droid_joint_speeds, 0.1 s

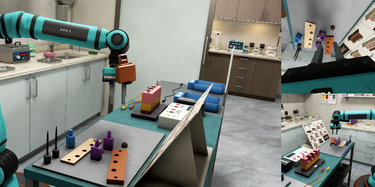R joints -23 -10 105 -20 79 74, 564 133 176, 24 -27 -93, 75 66 0, 32. Camera 1084 -755 480, -42 87 -25, 88 46 10

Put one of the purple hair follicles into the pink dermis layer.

[0.45, -0.12, 0.20, -0.06, -0.37, -0.57, 0.71]
